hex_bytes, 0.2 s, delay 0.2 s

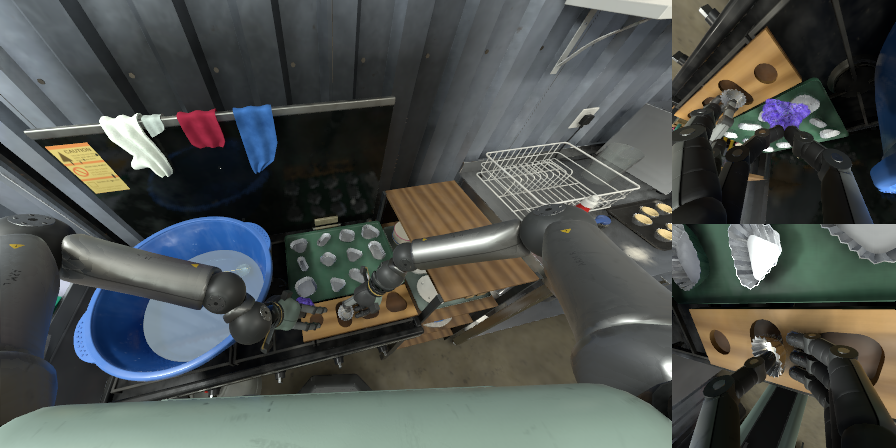R 60 781 270, -39 92 -9, 89 40 20, 15, tips 0 -19 144, 23 12 146, 0 14 145, -23 12 146. L -112 656 235, 22 87 45, -89 -1 45, 0, tips 0 9 146, 23 -77 145, 0 -6 148, -23 -77 145. Base. Head -2 50. Camera 1518, 0 77 64, 100 0 0

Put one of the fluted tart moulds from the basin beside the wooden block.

7FF80079B800800800CA880081B7FC80080E80180080080080080E800800800800800800800FFF800800800800800800800800800800800800800800800800800
